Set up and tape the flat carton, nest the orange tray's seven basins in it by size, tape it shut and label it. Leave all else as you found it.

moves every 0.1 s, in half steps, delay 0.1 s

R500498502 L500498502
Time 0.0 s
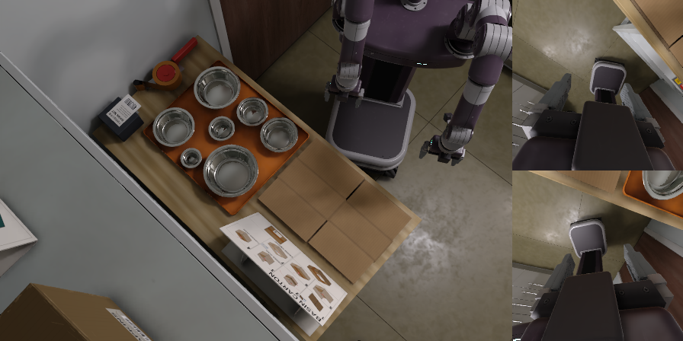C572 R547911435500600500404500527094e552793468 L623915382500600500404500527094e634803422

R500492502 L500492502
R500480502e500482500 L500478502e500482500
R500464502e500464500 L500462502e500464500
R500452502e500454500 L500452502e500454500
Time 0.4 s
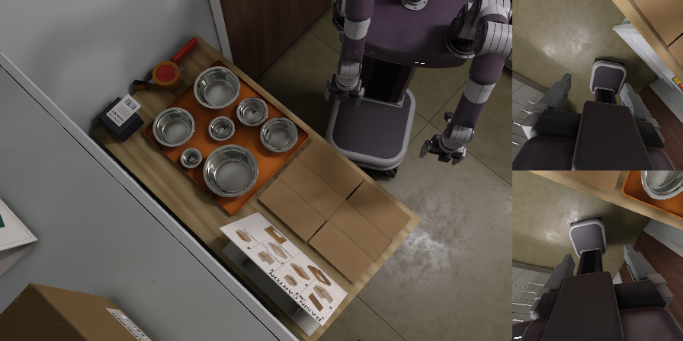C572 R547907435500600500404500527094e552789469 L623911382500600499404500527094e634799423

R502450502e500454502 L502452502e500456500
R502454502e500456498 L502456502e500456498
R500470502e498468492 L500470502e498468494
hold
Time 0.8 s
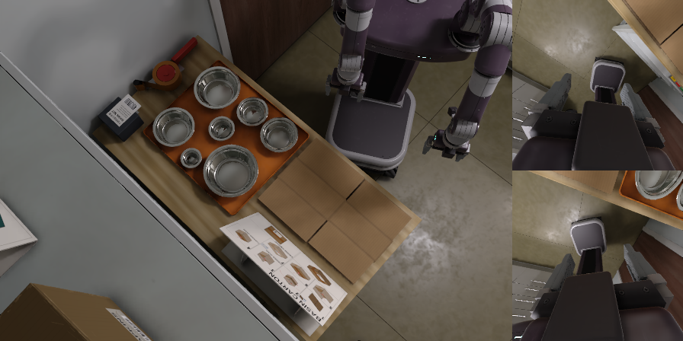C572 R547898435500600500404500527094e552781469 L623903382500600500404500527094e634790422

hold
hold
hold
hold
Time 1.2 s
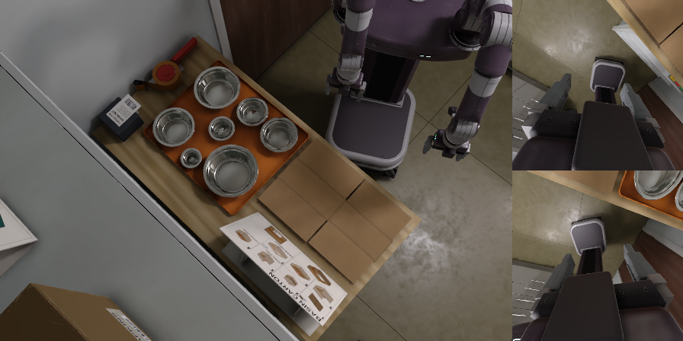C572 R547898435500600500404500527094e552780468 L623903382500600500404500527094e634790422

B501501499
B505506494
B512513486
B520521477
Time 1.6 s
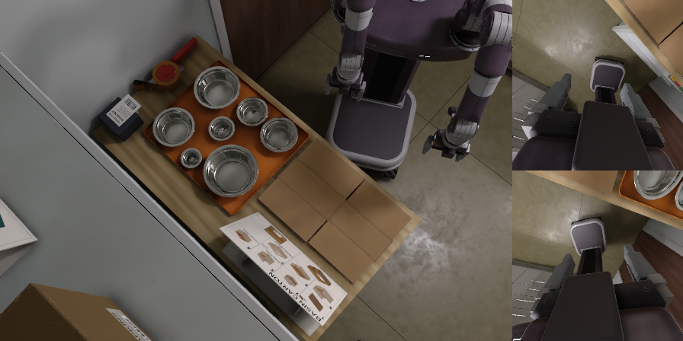C572 R547898434500600499404500529094e553780467 L622902380500600499404500529094e634790419

B528528469
B534535463
B540541456
B544545451
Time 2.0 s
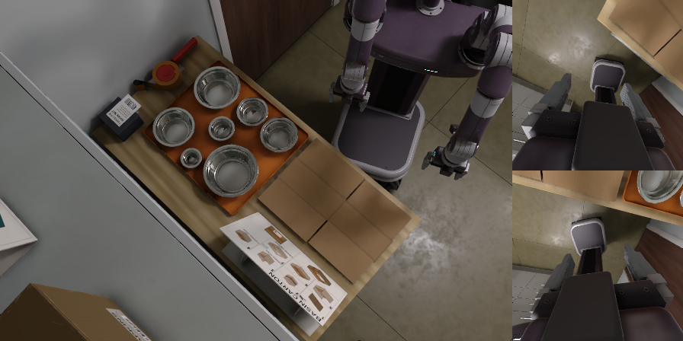C572 R550898423500600499408500538094e559780455 L619902361500600499408500539094e635790400

B547547447
B549549446
B550550445
R500500500 B549549446
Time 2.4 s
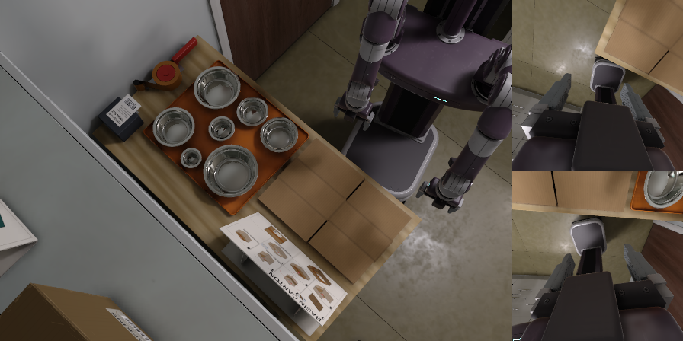C572 R552898407500600500415500552094e566780438 L611903335500600500415500553094e632790371

B547547448
B545545450
B541540455
B534534463
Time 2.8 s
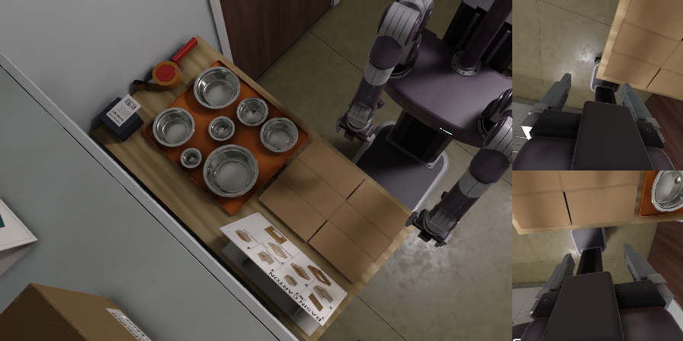C572 R552898392500600500423500564094e570780421 L599903312500600500423500564094e625790346

B528529469
B520521477
B513514485
hold
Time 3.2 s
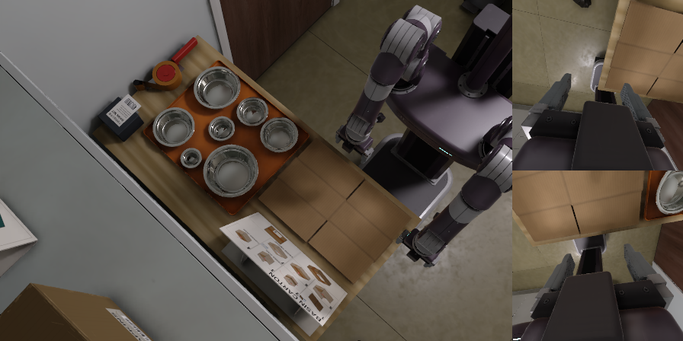C572 R551898384500600500428500569094e571780413 L592903302500600500428500569094e621789333

hold
hold
hold
hold
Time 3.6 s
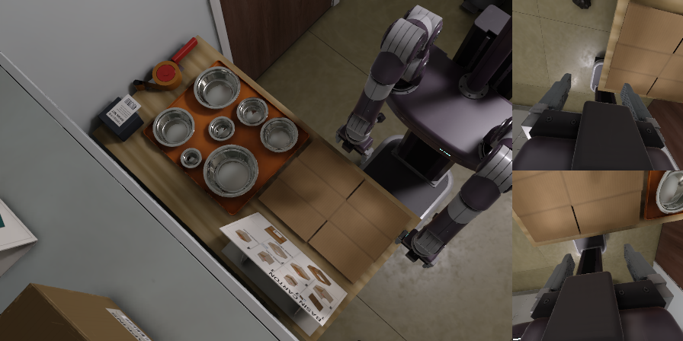C572 R551898385500600500428500569094e571780412 L592902303500600499428500570094e621790333

hold
hold
hold
hold
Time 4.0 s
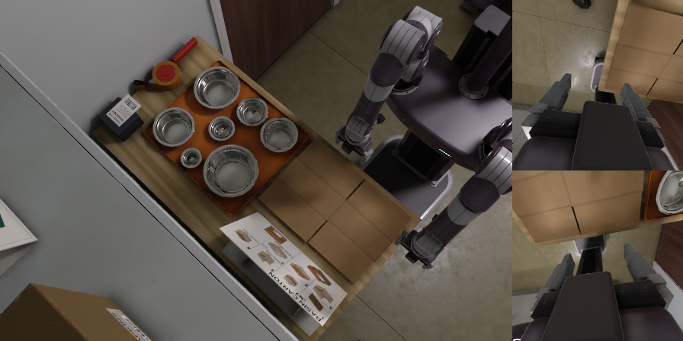C572 R551898385500600500428500569094e571780412 L592903302500600500428500570094e621790333

hold
hold
R490502499498486506460 L498502498494514500460
R480504499497470512460 L494504498488530499460
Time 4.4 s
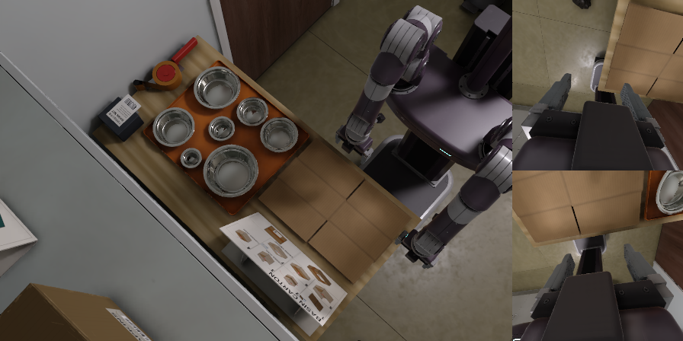C572 R550899385498600499426499567089e571780412 L592903302500600498431501572076e620790333

R474504499497462516461 L492504498484538499474
R474504499495462516500 L492504498484538499500
R474504497495464516500 L490504497486538499500
R474504497497464516500 L490504497486536499500
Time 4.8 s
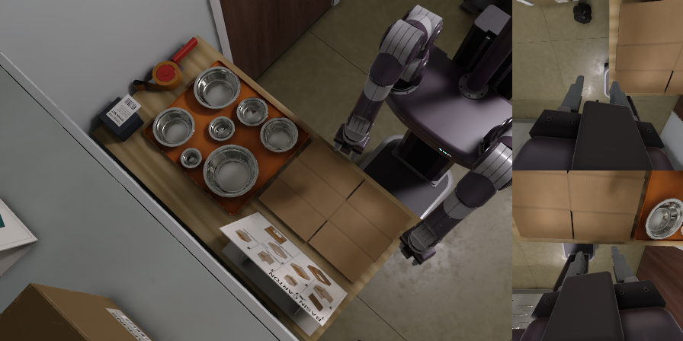C572 R544900384488599495411492545050e570781412 L590904301499599488453510588050e619790335

R474504497497464516500 L490504497486536499500
R474506495495462514500 L490504497486538499500
R474506497495462514500 L490506499486538499500
R474504497497464516500 L488506499486538501500
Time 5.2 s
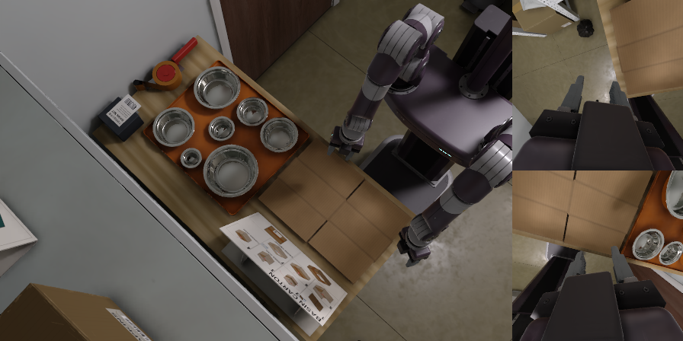C572 R538902383481597488403483520050e569784413 L587906300495598479478520596050e618791337

R474504497497464516500 L486506499486538501500
R476504497497464516500 L488504499488538501500
R476506495497462514500 L488506501488538501500
R474508495499462514500 L486506501488536499500
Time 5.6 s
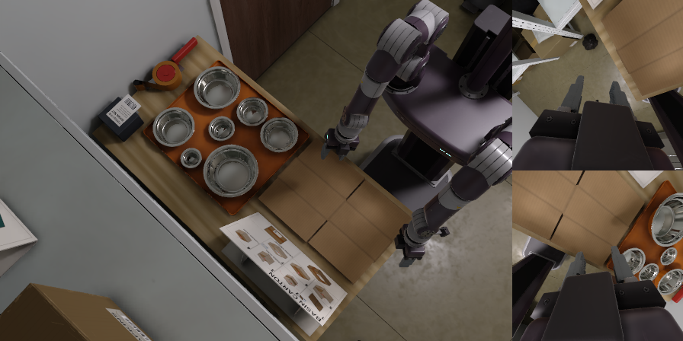C572 R533903382474595480404473494050e570788417 L584907300488595472505528596050e618793339

R474508497499464514500 L486506501488536499500
R476508495497464514500 L486506501490538501500
R478508497497464514500 L486508503490538501500
R478508497499462514500 L486508503490540501500
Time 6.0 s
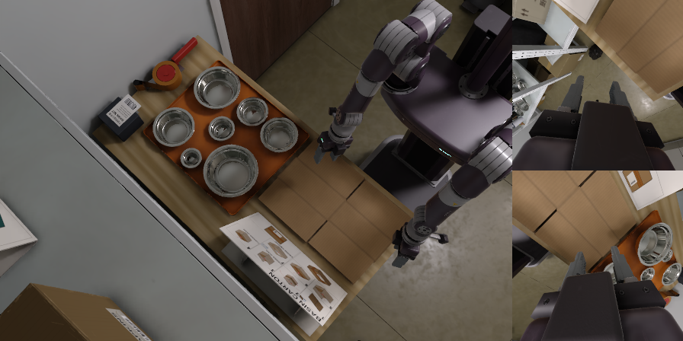C572 R527905380472592472412464469050e569792419 L581909300480593469530536589050e620796341

R478510497499462514500 L486508505490540501500
R478512497499462512500 L484510505490538499500
R478512497499462512500 L484512505492538500500
R478512497501462512500 L484512507492538502500
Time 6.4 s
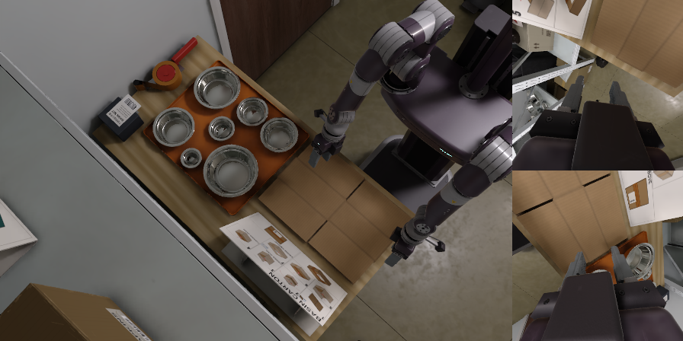C572 R522908379473590465428457446050e566797420 L577912301472591470553541574050e622801342

R478514497501462510500e466514494 L486512507492540502500
R482516499501464510500e462512494 L487510509492538500500
R482516499501462510500e462514496 L485512509494538500500
R482516499502462508500e466518498 L485514509494540500500e498510496
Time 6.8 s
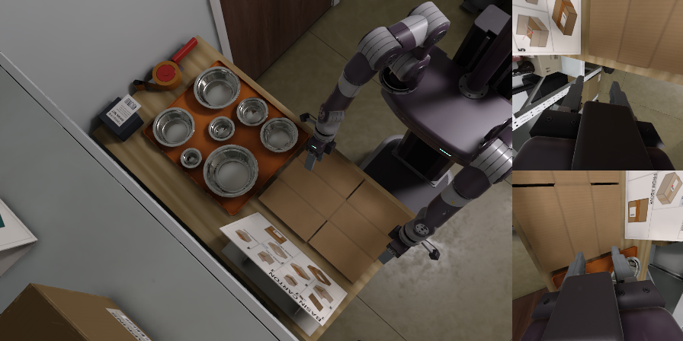C572 R518912379477588459448453428050e558800419 L574915302464590474572544554050e623805342

R482516501502462508500e464518498 L485516511494540500500
R484518501502462508500e462518498 L487516511496540500500
R486518501502462506500e460518498 L489516511496538500500
R486518501502460504500e460520498 L489518511496540500500
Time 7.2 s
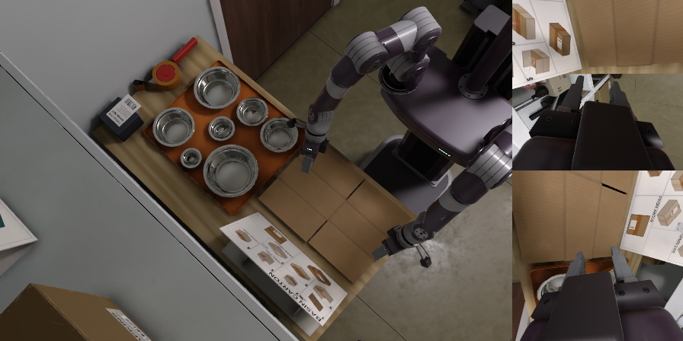C572 R514916379485588455473453416050e550803418 L571918304459589482584545529050e622808339

R486520503502460504500e460520498 L487520513498540500500
R486520505502462504500 L489518513498540500500
R488520505502462504500 L489518513498540500500
R490520505502462504500 L491520516498538498500
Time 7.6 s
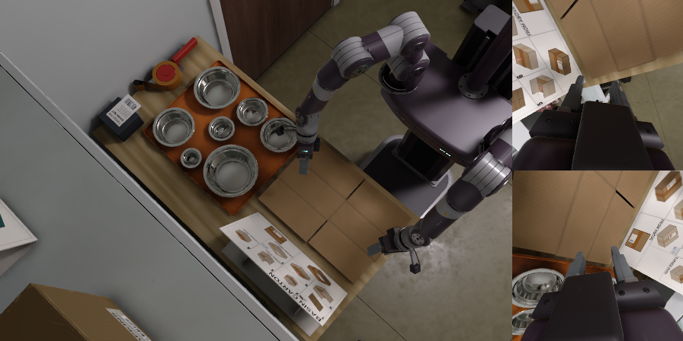C572 R510921379496589454499454411050e542808418 L568923307456589493590544503050e619812335

R490518505504460502500 L491518514500538498500
R490520505504460502500 L493520514500540498500
R490520507504462500500 L495520514500540498500
R490520507502462500500 L495520516500540498500
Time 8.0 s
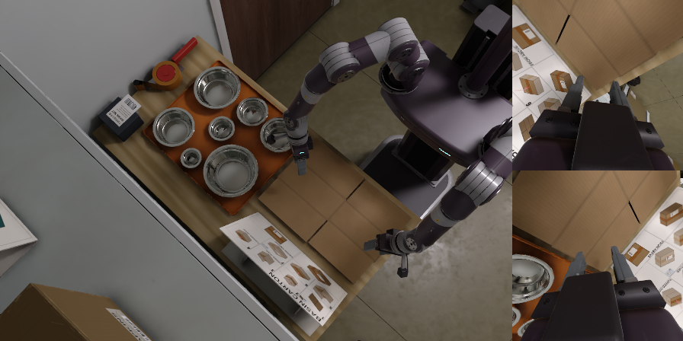C572 R508925380507590457525457413050e534812417 L566927310458590505588542477050e615815331

R491518510502460500500 L495520514502538498500
R491520510502460500500 L497520514502538498500
R491520510504462498500 L497520514502540498500
R491520510504462498500 L497520514504540496500
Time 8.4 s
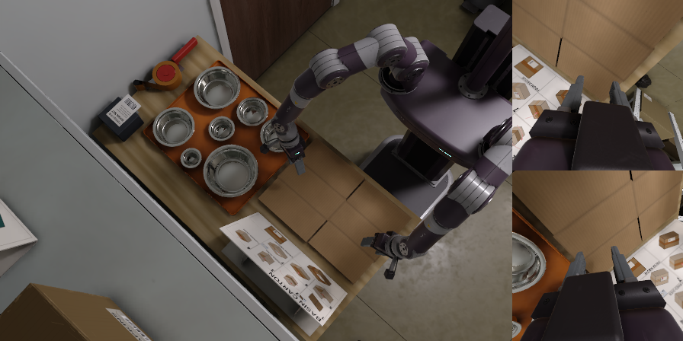C572 R505930382520591463549458423050e528819416 L565932312463591518578541453050e612820327

R491518510504460498500 L499520514504540496500
R491516510504464498500 L499518512502536498500
R496510508502478498500 L502512508502522498500
hold
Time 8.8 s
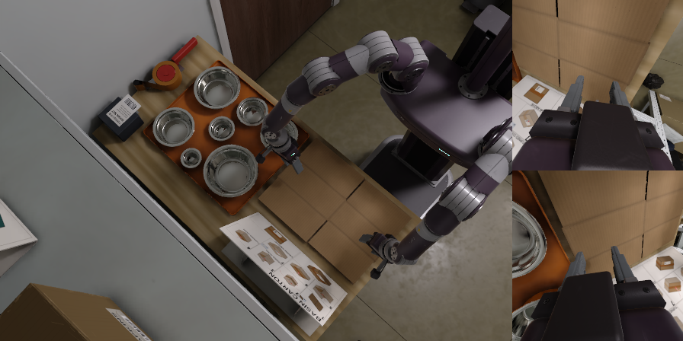C572 R503934384529591471565459436050e524825414 L564936315471591528566541437050e608825324

hold
hold
hold
hold
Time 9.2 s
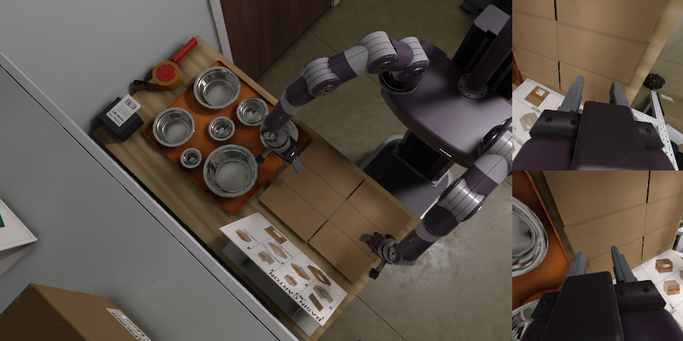C572 R503933384529591471565459436050e524825414 L564936315471591528566541437050e608825324

R504496498 L502496500
hold
hold
hold
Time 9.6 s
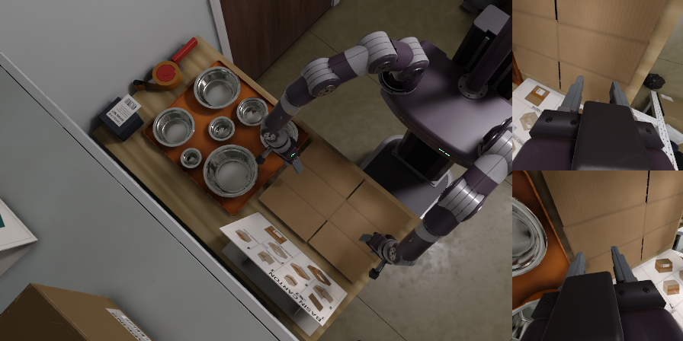C572 R503933383529591471565459436050e524824414 L564936315471591528566541437050e608825324

L509528523
L514558543
L515566547
L512556535
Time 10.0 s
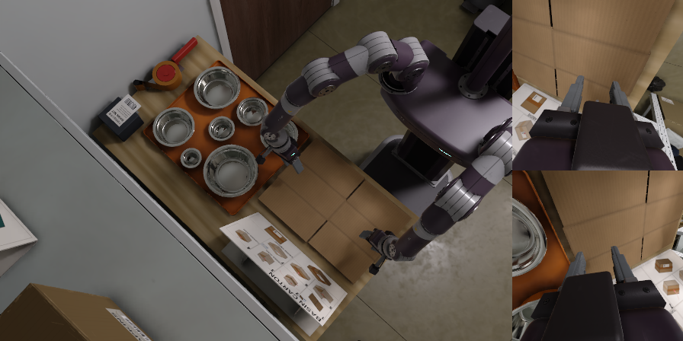C572 R503933383529591471565459436050e524824414 L566945321471591529566541437050e607831326

L507544518498500502500
R506500502 L506532506
R523514515502498502500 L518518497
R542528528504498504500 L535514492
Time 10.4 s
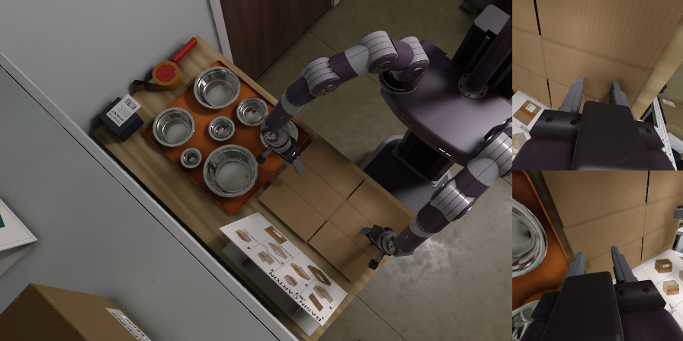C572 R505934385529591472566460436050e525824414 L567951323470591527565540436048e606835326

R552536535506500506500 L547512491
R554534533506500506500 L553514491
R556534535506498504500 L553514491
R552536533504498504500 L550514495
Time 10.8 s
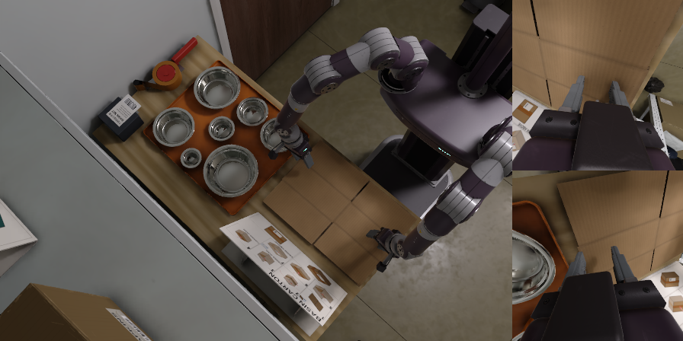C572 R515943392526593475568464436050e527825416 L575951320470591527565540436048e611834324

R533548522 L534512498
R514556509502500502500 L518512503
R504548500
R502530498
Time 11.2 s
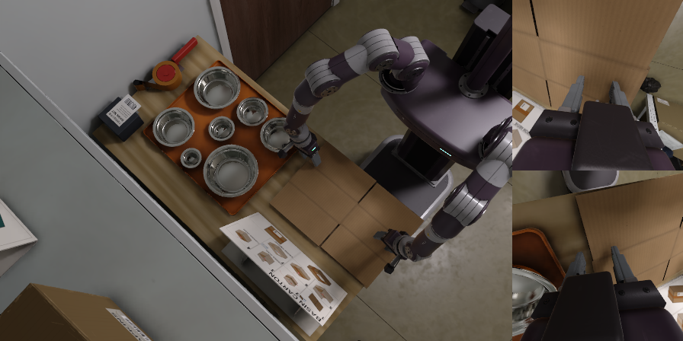C572 R520953396525594477568466435049e526833416 L578951319470592527565540436049e613834323

R502516498
hold
R502516498
hold
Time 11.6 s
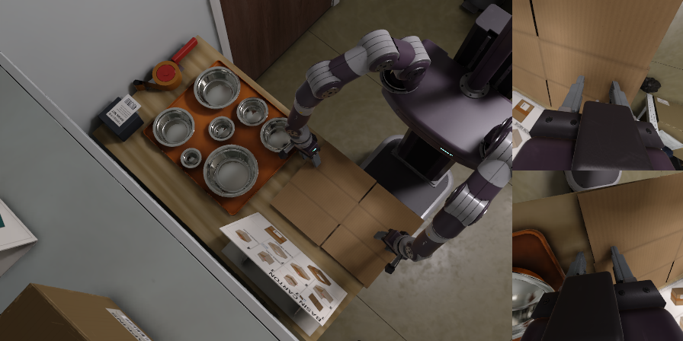C572 R520953396523595477569467435048e526833416 L579951319470592527565540436049e613834323

L508508504
R502514496 L520490499502500496500
R500512494 L537472492500500494500
L559478479494498494500
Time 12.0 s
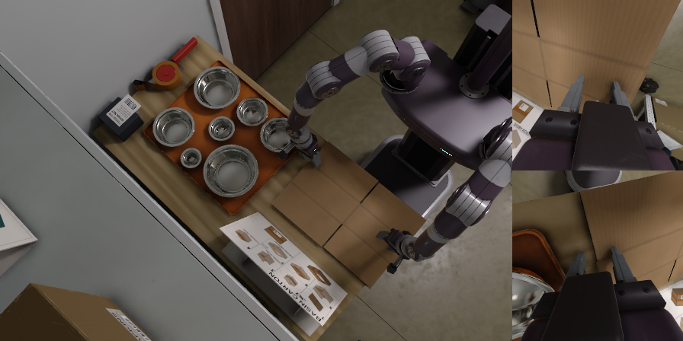C572 R520953395523595478569468435049e526833416 L583948319472592527566539436050e615831322

R500510494 L584500473491498489500
R500508492 L596514467491500487500
R500506492498498496500 L596518465489500487500
R499506490 L584526471489500487500
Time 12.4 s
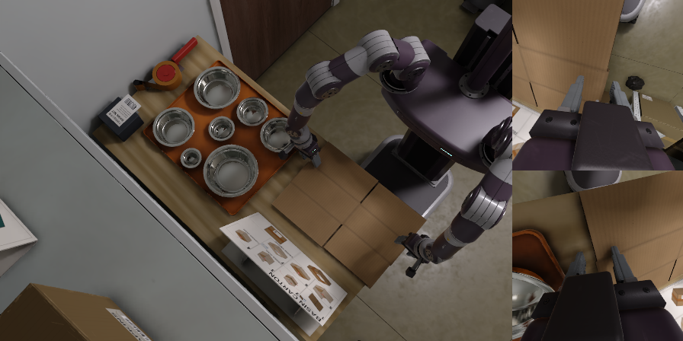C572 R520953395524595478568468435050e526833415 L601950313478595520569530434050e624829318

R499504490 L565534478491500487500
R499504488 L539548488491500487500
R501502488 L514554495493500490500
R507502486 L496538504
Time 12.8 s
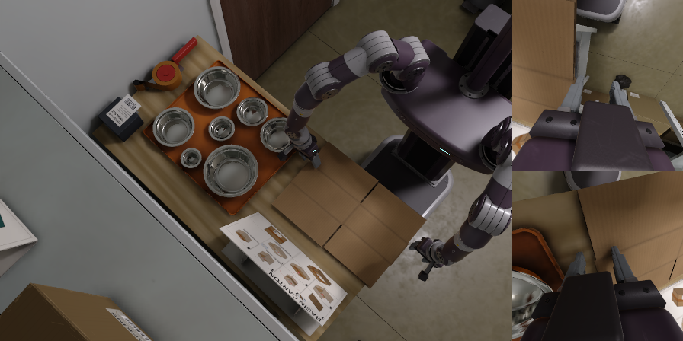C572 R519953394524594478568467435050e526833414 L610959310485598514571521433050e626835315

R513502485496498500500 L489514511
R519502483 L487500515
R521500483 L487498515498500500500
R517486487 L491498510
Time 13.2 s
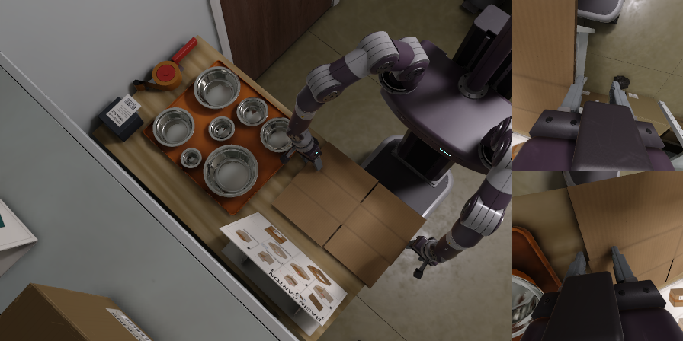C572 R522953391523595478569468435051e528833412 L607961312486598513571519432049e623837318

R515470491496498496500
R516458493494498494500
R516452493492498492500
R519444489491498487500
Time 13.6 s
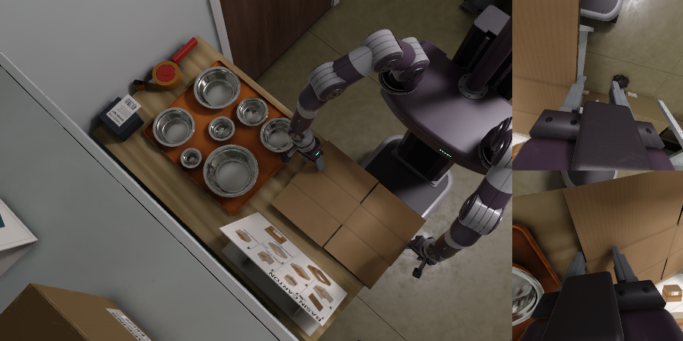C572 R522945390524594476569466436052e530826413 L607961312487598512572518433048e623837318

R523444487489498485500
R521462489491498487500
hold
hold
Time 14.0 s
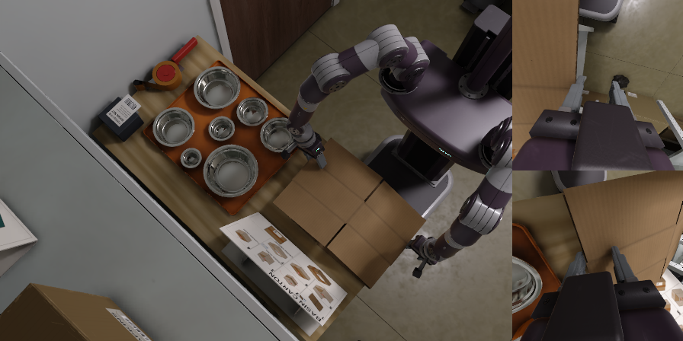C572 R524937389529592472567460438051e531820414 L607961312486598512572518433049e623837318

R508500498
L498500504
R510488497496500496500 L498500504502500502500
R519454487493500490500 L500500504504500504500
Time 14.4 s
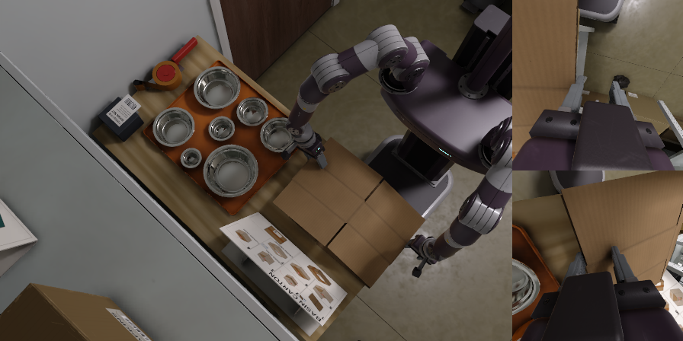C572 R524937388530591471567458438051e531820414 L606961312486598513572519433049e623837318

R529424478491498487500 L500500504506500506500
R540414468491498489500 L500500502508502508500
R546420463 L502500502508500508500
R553426457496500494500 L502500502506500508500
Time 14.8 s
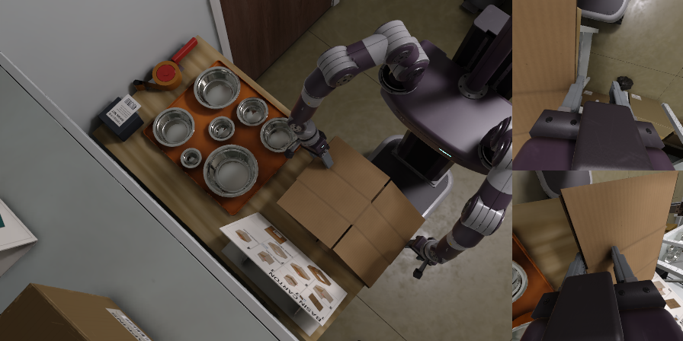C572 R531921382535587466564451441051e537808414 L606961312482597517570525434050e626838317

R557432451 L502500502506500506500
R559440449496500494500 L500498502508502506500
R563446445494498494500 L500498500508500508500
R567452442491498489500 L502498500506500508500
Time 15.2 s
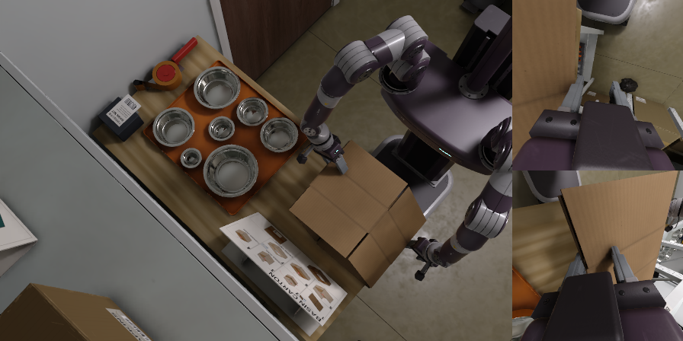C572 R543909371538586465563448442051e547798410 L606961312477595521569531435050e628840315

R570462440487500485500 L502498500506500506500
R569478442481500479500 L502496502506500506500
R561494447477500477500 L502496500508500508500
R540506464481500481500 L500496500508500508500
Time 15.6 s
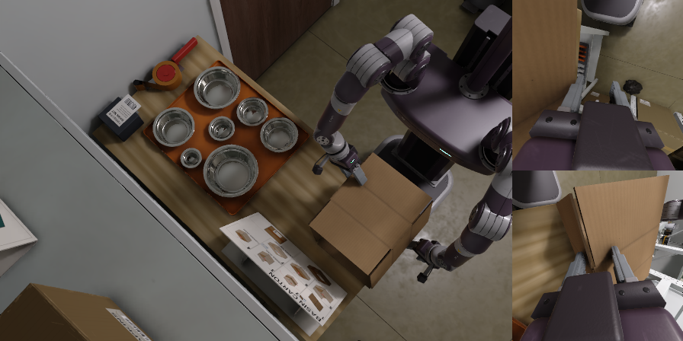C572 R557904359548576456556435449051e552799405 L607961312473593525568537436050e630841314

R521512481489500489500 L504494498508500508500
R510510495 L515480489515500517500
R504510500500502498500 L521466481523498525500
L519456483526498530500
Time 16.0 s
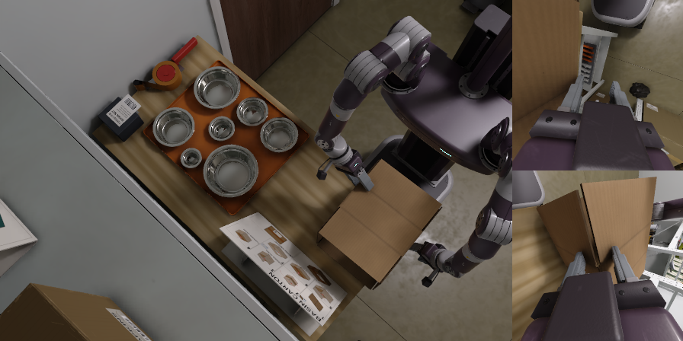C572 R559905357552571452552429453052e551802404 L609958310462586534563551441050e638842309

L510452493526498530500
R502508500502500500496 L500454502526498530500
R502508502502500500509 L494456508528496530500
L489458509528496532500
